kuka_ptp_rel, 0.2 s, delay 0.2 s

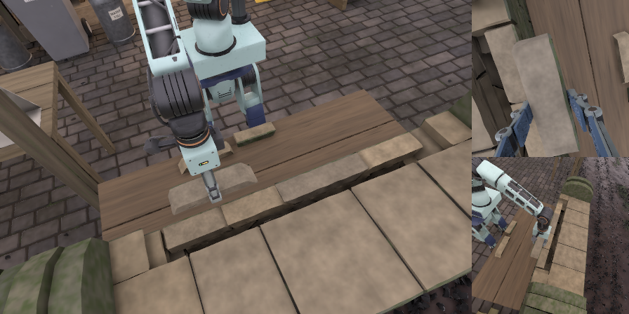R joints 40 42 33 78 -23 67 -95, 574 -194 358, 0 0 -100, -100 0 0, 59. Torso joints 424. Base. Camera 918 -203 919, -57 13 -81, 36 93 -10

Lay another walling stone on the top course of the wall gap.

PTP_REL {A1 -1.84, A2 3.97, A3 -0.68, A4 -8.69, A5 -0.60, A6 4.16, A7 -1.92}
GRIP(44.6)
